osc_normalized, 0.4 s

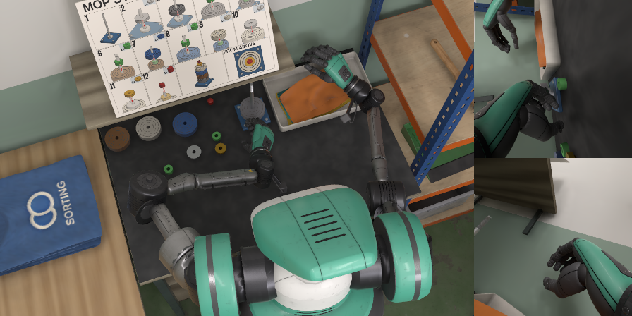R 710 -119 134, 62 71 -34, 27 21 94, 20, tips 15 29 124, 21 64 125, 4 65 125, -12 64 122, -28 67 109. L 542 78 30, 56 51 -65, -73 68 -8, 26, tips 16 -26 124, 21 -65 125, 4 -70 125, -12 -70 122, -27 -72 109. Base. Camera -278 143 1709, 41 -1 -91, -12 -99 -4

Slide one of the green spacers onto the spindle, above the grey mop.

[0.000, 0.000, 0.000, 0.000, 0.000, 0.000, 0.58, 0.000, 0.000, 0.000, 0.000, 0.000, 0.000, 0.000, 0.000, 0.000, 0.000, 0.000, 0.000, 0.000, 0.000, 0.000, -0.023, 0.072, 0.115, -0.001, -0.002, -0.086, 0.38, 0.000, 0.000, 0.000, 0.000, 0.000, 0.000, 0.000, 0.000, 0.000, 0.000, 0.000, 0.000, 0.000, 0.000, 0.000, 0.000, 0.000, 0.000]
